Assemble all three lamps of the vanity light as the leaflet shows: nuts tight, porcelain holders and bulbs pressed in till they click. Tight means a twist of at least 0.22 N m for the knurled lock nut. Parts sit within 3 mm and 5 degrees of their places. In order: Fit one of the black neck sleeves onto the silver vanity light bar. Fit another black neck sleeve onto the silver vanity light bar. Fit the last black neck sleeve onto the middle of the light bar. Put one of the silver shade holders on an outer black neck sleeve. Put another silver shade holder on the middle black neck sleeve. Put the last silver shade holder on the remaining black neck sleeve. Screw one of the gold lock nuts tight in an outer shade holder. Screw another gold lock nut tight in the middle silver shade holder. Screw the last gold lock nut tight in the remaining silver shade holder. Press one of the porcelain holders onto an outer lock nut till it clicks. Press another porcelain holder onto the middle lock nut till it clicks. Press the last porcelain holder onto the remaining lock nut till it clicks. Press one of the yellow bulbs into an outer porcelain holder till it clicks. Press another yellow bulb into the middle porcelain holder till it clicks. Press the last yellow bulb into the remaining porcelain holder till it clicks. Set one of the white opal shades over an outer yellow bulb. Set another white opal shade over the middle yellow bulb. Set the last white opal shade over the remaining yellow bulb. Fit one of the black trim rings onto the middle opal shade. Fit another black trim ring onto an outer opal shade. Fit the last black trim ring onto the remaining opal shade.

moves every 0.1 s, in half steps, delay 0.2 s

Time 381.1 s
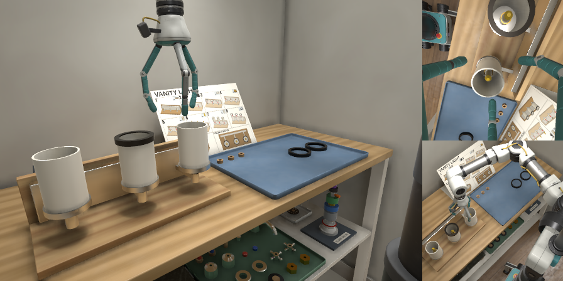C517 R480530410499600500464500593100t500443699i549528699m451528699e563442441

R602522578502550498500e616502527
R607526579502550500500
R607528581502552500500
R609530581500552500500
R609534583500552498500
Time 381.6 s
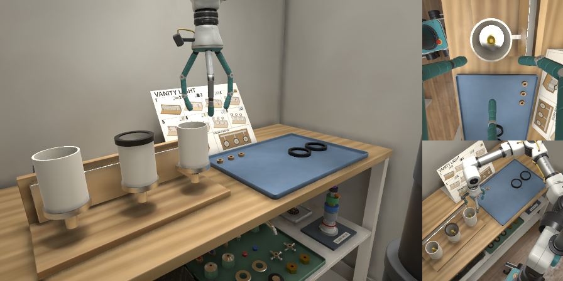C517 R500534426500600500497500600100t500443699i549528699m451528699e585443446

R611536583500550498500
R612538584500550498500
R612540584500550500500e612514491
R612542584500552500500
R611544583502552500500
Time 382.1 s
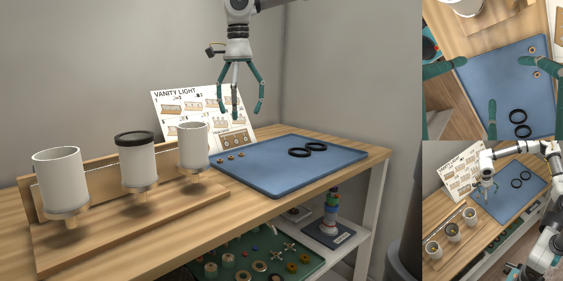C517 R522541443500600500530500595100t500443699i549528699m451528699e608447446

R611546583502552500500
R609548583502552500500
R607548581500550500500
R605550580500550500500
R602550578500550500500
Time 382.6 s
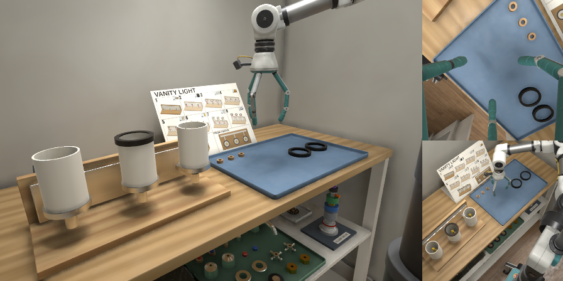C517 R543551459500600500561500579100t500443699i549528699m451528699e626450442

R602550576502552498500
R598550575502552498500
R593552571502552500500
R591554568502550500500e523508490
R584552563502550500500
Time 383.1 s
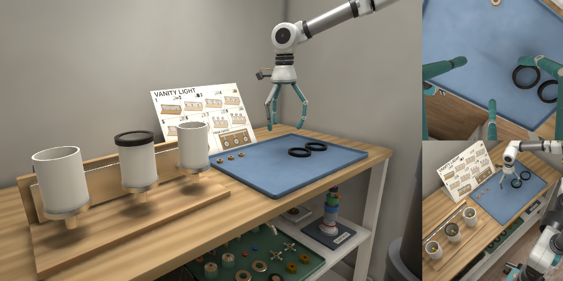C517 R562561474500600499584500554100t500443699i549528699m451528699e635453438

R579552560502550500500
R572552553502550500500
R565552546502550500500
R553550538502550500500
R542548529502548500500
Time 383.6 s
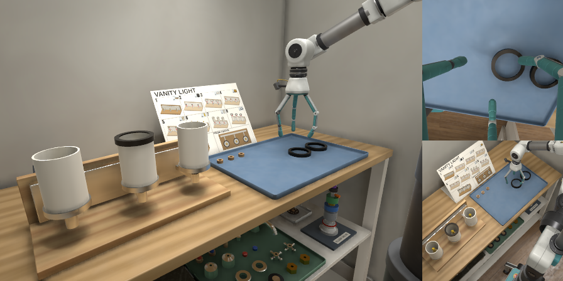C517 R577572486500600500597500524100t500443699i549528699m451528699e637455437

R525546518502538500500
R514540510502528500500
R506528501
hold
hold
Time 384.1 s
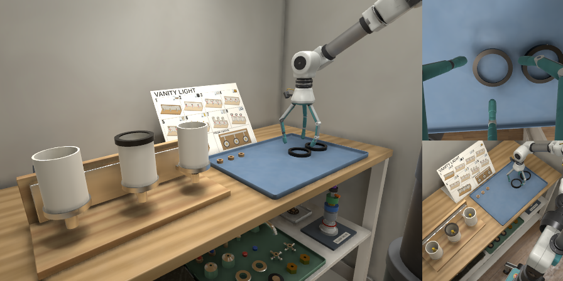C517 R582581491500600500600500499100t500443699i549528699m451528699e635458437

hold
hold
R501516494
R501534494500502502500
R501548492
R499548494
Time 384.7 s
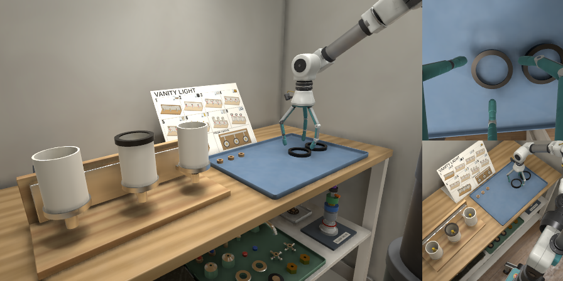C517 R583583490500600500600500498100t500443699i549528699m451528699e634459438

R497534494500500500500
hold
R499504496
hold
hold
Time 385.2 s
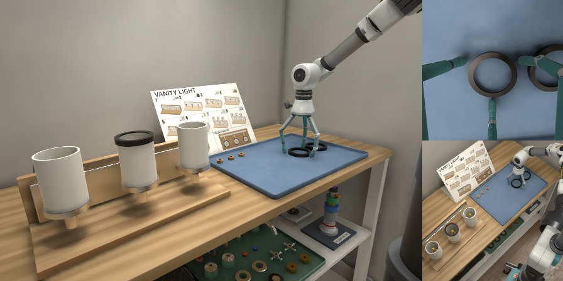C517 R582591490500600500600500497100t500443699i549528699m451528699e632462438

Rt500503500i498499500m503499500
Rt500506500i496498500m505498500
hold
Rt500505500i496497500m505497500
Rt500505500i496497500m504497500
Rt500505500i496497500m504497500
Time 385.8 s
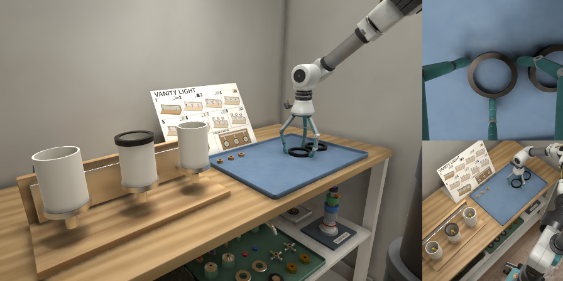C517 R583591490500600500600500497091t500449699i546527699m455526699e632462438

Rt500505500i495498500m504497500
Rt500500501i495498500m500500501
Rt500502500i496498500m503498500
Rt500508499i490494499m511494499
Rt500515498i484491498m518490497
Rt500515498i482489497m520489497
R499494496
R499476496
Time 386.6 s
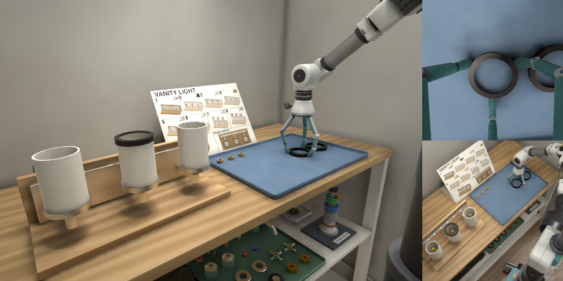C517 R583591490500600500600500497081t500455699i542524699m459524699e632462438

R497452492i482489497
R485420484500498500500
R469394471500496500500
R448382456
R429382441500496500500e519462495
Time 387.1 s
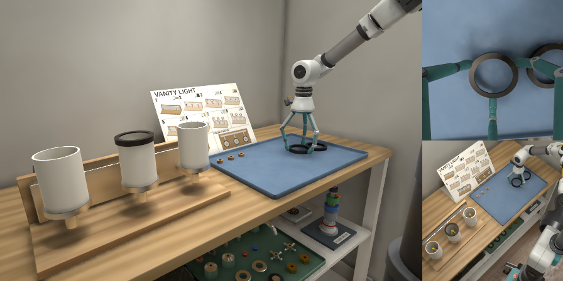C517 R582584489500600500600500498081t500455699i542524699m460524699e635458437

R415392429e502468502
R406402423500496500500
R399412418i481490497
R394418413500496498500
R392426411
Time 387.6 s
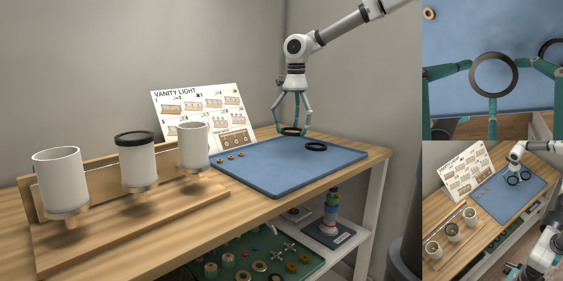C517 R567563478499600501600501500080t500455699i542524699m460524699e637452437

R389430409498496498500
R387436408498496500500e437484525
R387438408e429478526
R387444406500496500500
R384446404
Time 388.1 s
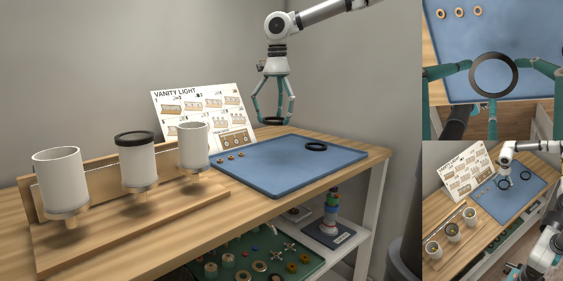C517 R546550462500600500600500503080t500455699i542524699m459524699e627449441

R384450404500496500500
R382452404
R382454404498496500500
R382458402
R382460402e381484504
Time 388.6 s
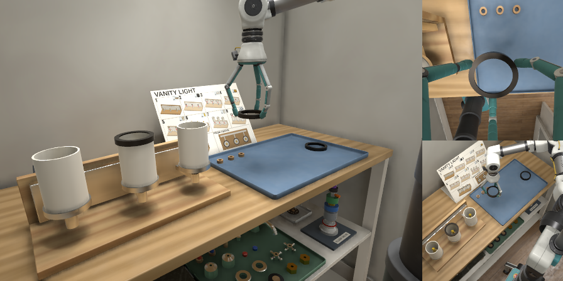C517 R524540444500600500600500505080t500455699i542524699m459524699e607446446

R382462402500498500500e374482497
R380464403500496502500e375480491
R380466401
R382468400500496502500
R382470400
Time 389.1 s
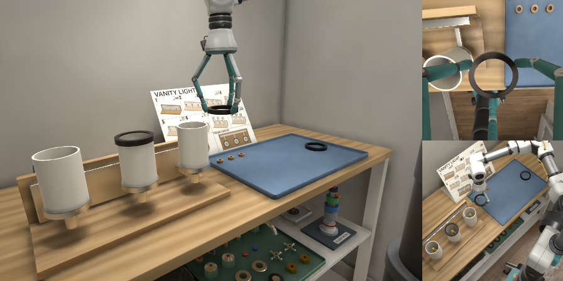C517 R501533426500600500600500507080t500455699i542524699m459524699e582442445

R382472400
R380474401500498502500
R378476401500496502500
R380480401
R380482401500496500500e374494428
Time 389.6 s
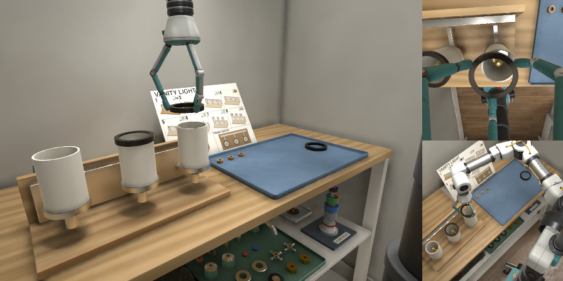C517 R477528408500600500600500508080t500455699i542524699m459524699e557441438

R379486399500496500500e379498421
R377488399
R377492399500496502500
R379496399
R380504401500496502500
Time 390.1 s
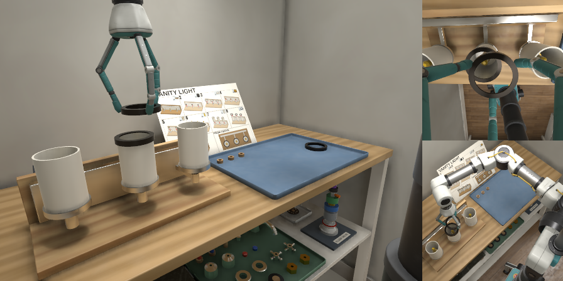C517 R454526389501600500599499511080t500455699i542524699m459524699e532441422

R382512404500496502500
R389524407500494502500
R408538422
R431550439501496504500
R459554462
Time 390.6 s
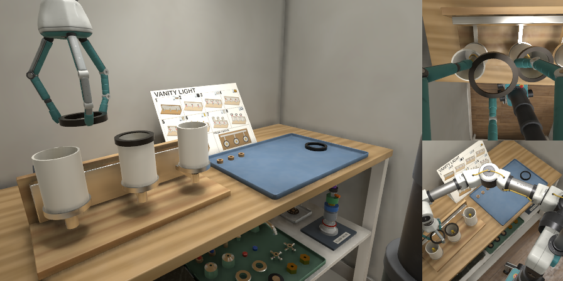C517 R431528372501600499599499514080t500455699i542524699m459524699e513446399

R481550481503498504500
R495536493
hold
hold
R502500498
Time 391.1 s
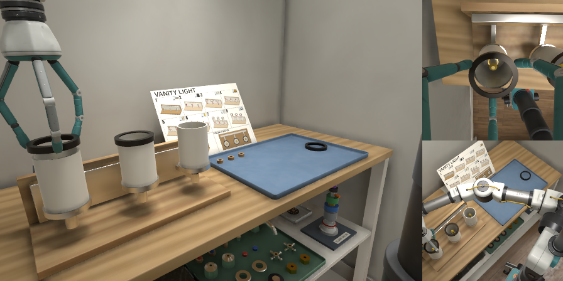C517 R424537366500600500599500516080t500455699i542524699m459524699e509452391

hold
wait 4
R504498499
R504498499500500498500
hold
Ri481491498
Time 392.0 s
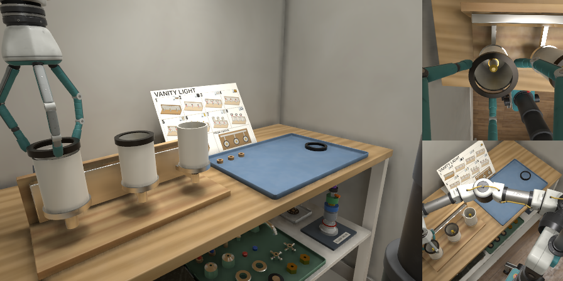C517 R424538366499600500599501516080t500455699i542524699m459524699e509452392

hold
hold
R499500496
R499504496
R499512496
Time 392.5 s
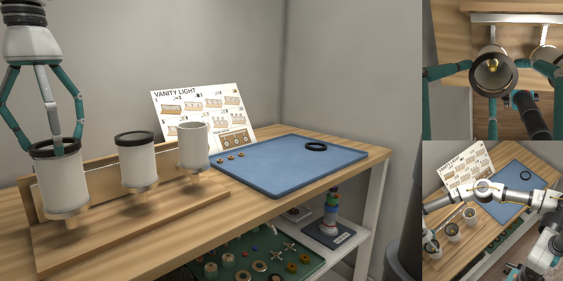C517 R424538366500600500599500516080t500455699i541524699m459524699e509452391

R500518498
R502516498
R502510498
hold
hold
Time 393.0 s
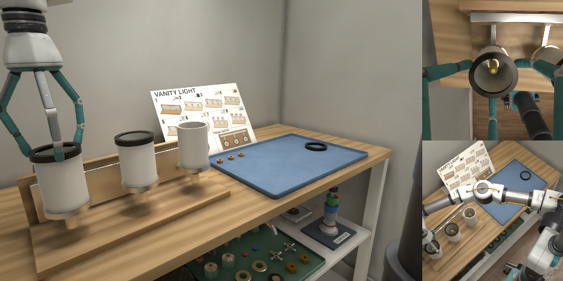C517 R424541366500600500599500516080t500455699i541524699m459524699e508454390

hold
R502502498
R502506498
R502508498i482489497
hold
hold
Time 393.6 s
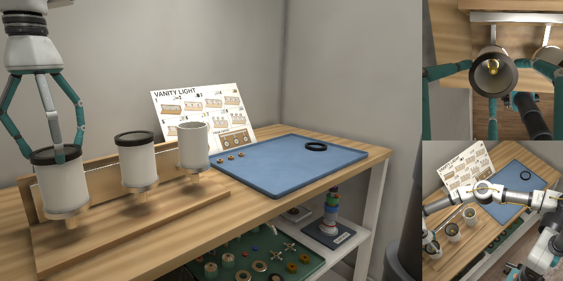C517 R424542366500600500599500516080t500455699i541524699m459524699e508454390

R500500498t500510499i486492498m515492498
R500498498t500503500i495498500m505497500
R500500498t500499500i501500500m499500500
Rt500499500i501501500m499500500
R502500498t500498500i502501500m499501500
R502494498t500498500i502501500m499501500
R504478499t500493500i505502500m496503500
R511456504t500491500i506503500m493504500
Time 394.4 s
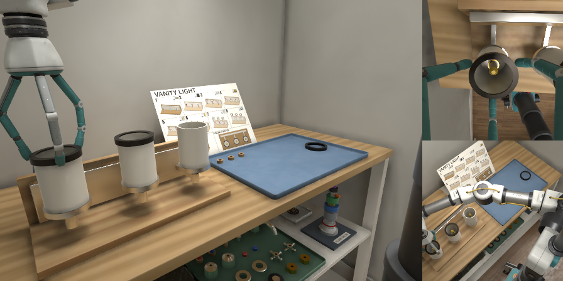C517 R424542366500600500599500516086t500453699i544526699m457525699e508454390

R530432521i504502500m495503500
R555418539
R583422561
R604434578
R618454587
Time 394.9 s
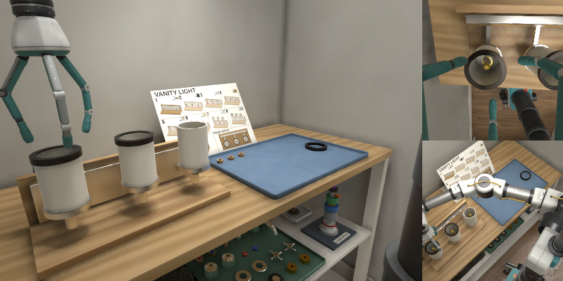C517 R430531371500600501599500516100t500444699i549528699m451529699e514447400

R625470592
R628484594
R628494594
R625502592
R625506592e622496583
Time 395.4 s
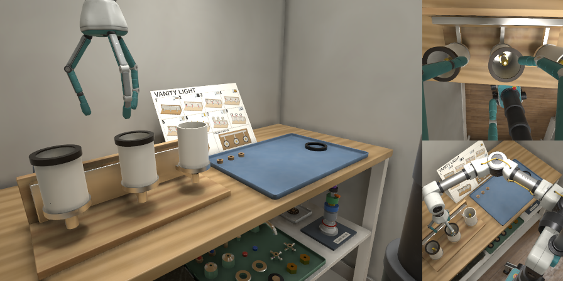C517 R453525389499600500599501516100t500444699i549528699m451529699e535441424

R625512592e628494576
R625514592500498498500
R625518592
R625520590
R625524592
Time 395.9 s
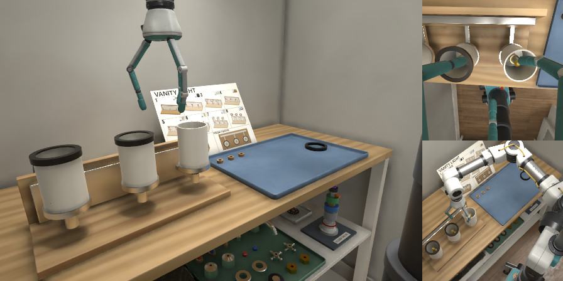C517 R477528407499600500599501516100t500444699i549528699m451529699e559440439

R625526592
R623528593
R623528591
R623530591e640512511
R623532591e636514503
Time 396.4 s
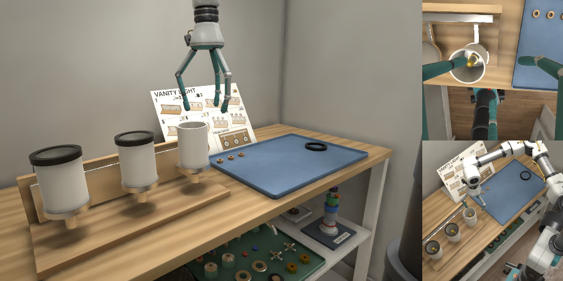C517 R501533426499600500599501516100t500444699i549528699m451529699e586443446

R623534591e631512496
R621536591
R623536591
R623538591
R623538591
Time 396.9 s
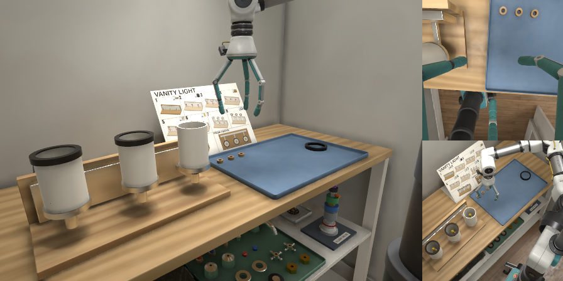C517 R524540444500600500599500517100t500444699i549528699m451529699e611446445

R621540591
R621540589
R621542589
R621544589
R621546589
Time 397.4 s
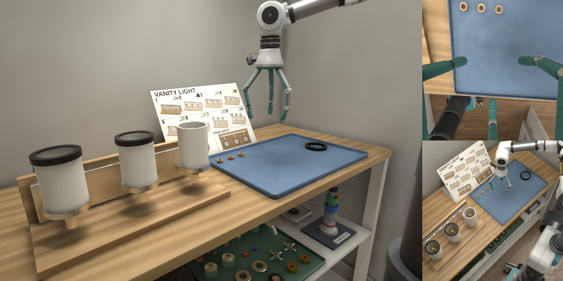C517 R548548462500600500599500516100t500444699i549528699m451529699e630450440

R621548589
R619548589
R619550589
R618552587e524506488
R618554587
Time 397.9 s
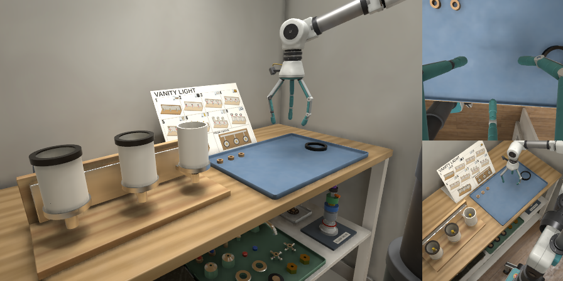C517 R571558480500600499599500516100t500444699i549528699m451529699e641452435

R618556587
R616560586
R611564583
R600566574
R584562563
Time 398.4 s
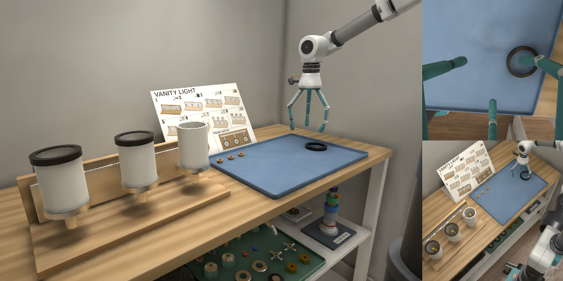C517 R593570497500600499599500516100t500444699i549528699m451529699e642454434

R556546541
hold
hold
hold
R501496496
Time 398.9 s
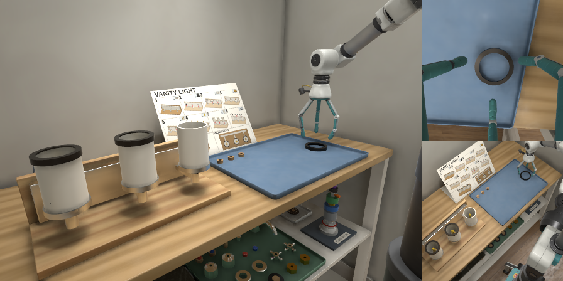C517 R604579506500600500599500516100t500444699i549528699m451529699e638459436

hold
R501498496
R501510496
R504522497
R502524498
hold
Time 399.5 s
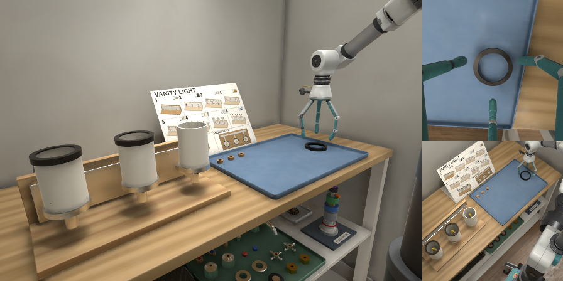C517 R604580506500600500599500516100t500444699i549528699m451529699e638460436

R499504496
hold
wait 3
R499494494
hold
hold
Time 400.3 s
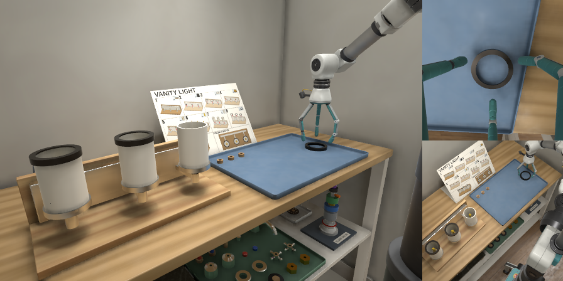C517 R605582506500600500599500516100t500444699i549528699m451529699e637461436

hold
R499514494
R499532494
R499546494
R499546496
R499532496
hold
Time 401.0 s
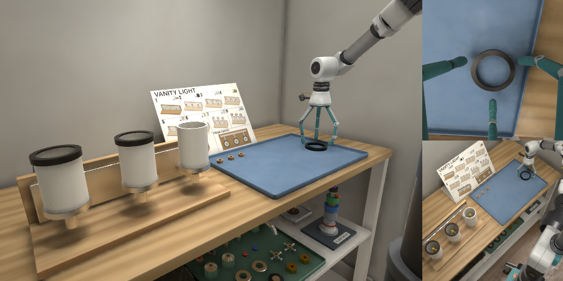C517 R604587506500600500599500516100t500444699i549528699m451529699e634464437

hold
hold
hold
Rt500506500i496498500m504497500
hold
Ri496497500m504497500
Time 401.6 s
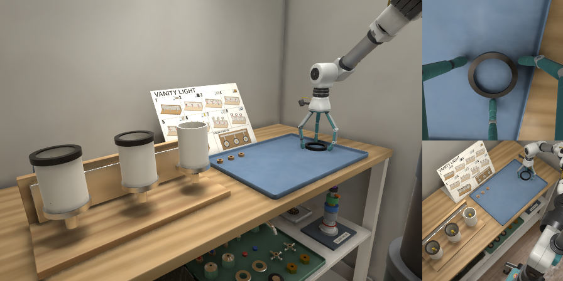C517 R604591506500600500599500516100t500444699i549528699m451529699e633465437

Rt500505500i496497500m504497500
Rt500505500i496497500m504498500
Rt500505500i495498500m504498500
Rt500500501i495498500m504498500
Rt500501500i498499500m502499500
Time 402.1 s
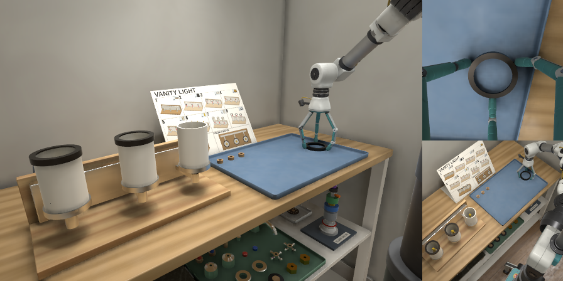C517 R604591506500600500599500516084t500453699i542524699m457525699e633465437

Rt500507499i492495499m508495499
Rt500514498i486491498m515491498
Rt500515498i481489497m519489497
hold
R499484496
R499464496
R494438491
R485414484e529456493
R466400467
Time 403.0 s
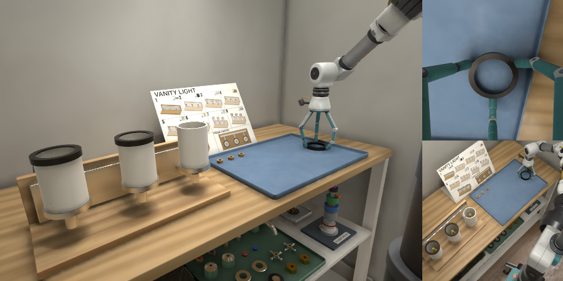C517 R604588506500600500599500517081t500455699i541524699m458524699e635463437

R443396451i484490497m518487497
R420402433
R406410423m517486497
R396418416
R394424413i484492498
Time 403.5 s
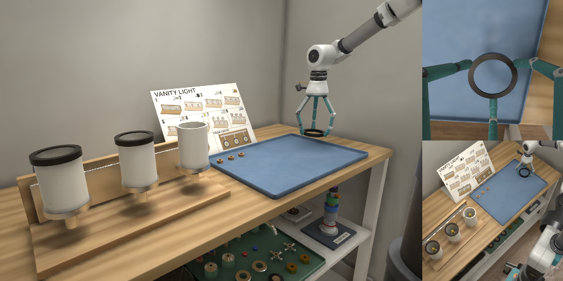C517 R595571499500600501599500516080t500455699i540522699m459525699e643454434

R389430409
R387434410
R387438408m517486497e472488517
R385442408e463486521
R385444406e459486521
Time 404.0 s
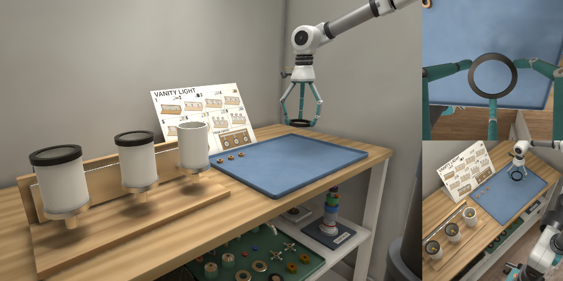C517 R575557483500600501599500516080t500455699i539523699m458525699e642451434

R385446406e449486525
R385448406e444488526
R385452406e432486530
R383452406
R382454404
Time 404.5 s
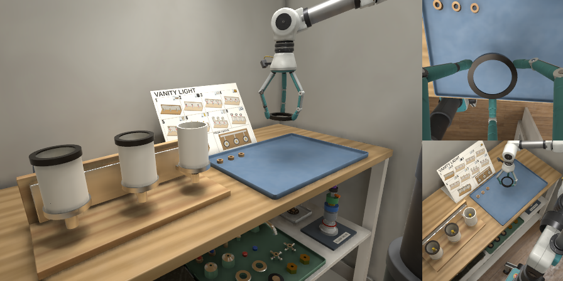C517 R552548465500600501599500516080t500455699i539523699m458524699e632448439

R382456404
R382458404i486490498m517485497
R382460404e394482520
R382462404498502502500
R382464402
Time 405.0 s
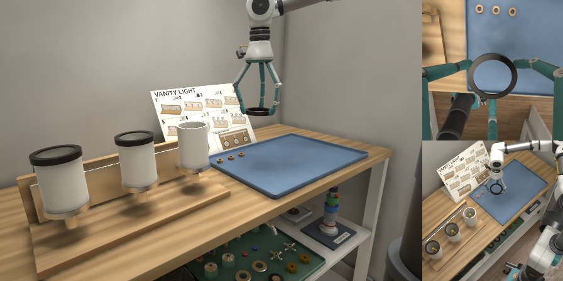C517 R530539448500600500599500516080t500454699i539523699m457524699e613446445

R382466402
R380470403
R380474403500500500500
R382480404
R389484409e375494481
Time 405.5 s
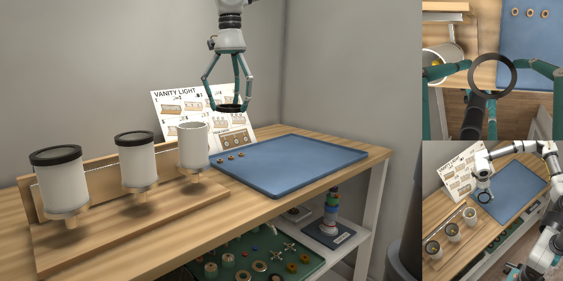C517 R507533430500600500599500515080t500454699i539523699m457524699e589443446

R405496421e395496479
R425508438
R450524456t499515498i487491498
R473534474
R490532488
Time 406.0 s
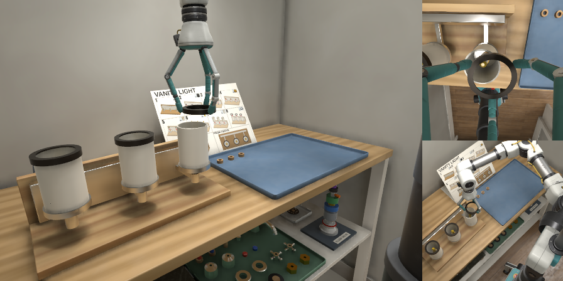C517 R487532415500600500599500516080t500454699i539523699m457524699e569442442

R497522494
hold
hold
hold
Rt499515498i488491498
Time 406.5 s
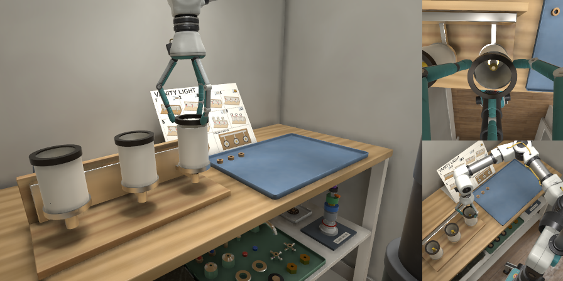C517 R485537413500600500599500516080t500454699i539523699m457524699e567445442

hold
hold
hold
R502498498
hold
Rt499515498i489492499
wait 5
R498502500
R499504504
R499506504
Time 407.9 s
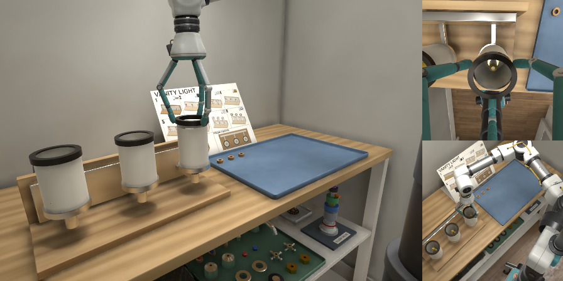C517 R485538413500600500599500516081t500454699i540523699m457524699e567445442

R498506502
R500510500
R500516498
hold
hold
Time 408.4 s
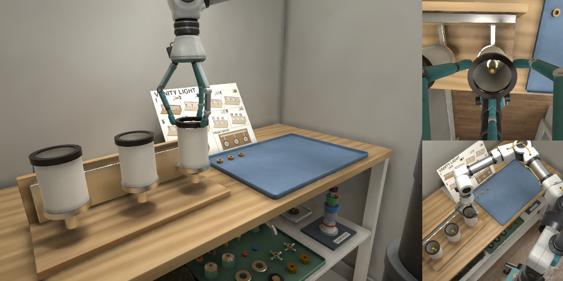C517 R485540414500600500599500516081t500454699i540523699m457524699e567446442

hold
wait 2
R499504496
R499508496
hold
hold
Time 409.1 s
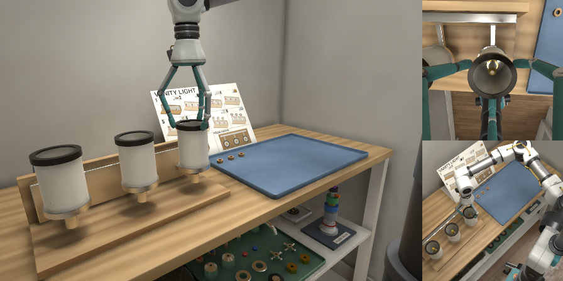C517 R485541414500600500599500516081t500454699i540523699m457524699e566447442

hold
Rt499511499i492494499m513489499
R502500498t500504500i497498500m504496500
Rt500499500i501500500m499500500
Rt500499500i501501500m499501500
